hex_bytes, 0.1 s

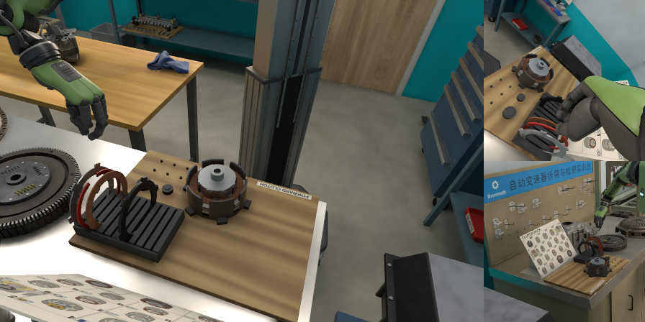R -280 382 500, -5 99 -14, 95 0 -30, 7, tips 15 36 124, 23 58 126, 6 58 125, -10 40 66. Base. Camera 617, 5 66 75, 100 -7 0

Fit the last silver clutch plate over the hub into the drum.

808802847800800800EBA800800800800800800800800800800800800800800800
